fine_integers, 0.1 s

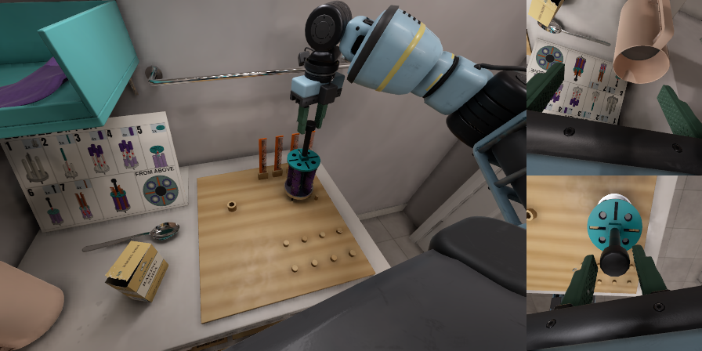R 551 -310 277, 0 0 -100, 14 -99 0, 42. L 356 348 361, 43 0 -90, 0 100 0, 110. Base. Camera 168 -30 560, 65 -26 -71, -37 -93 0
55081,-31014,27704,-31335,-2187,-77,4242,35580,34792,36108,-4,27015,65,11000,0,0,0

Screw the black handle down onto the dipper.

55098,-30992,27724,-31289,-2899,-85,4242,35548,34774,36083,-4,27014,74,11000,-1,15,0
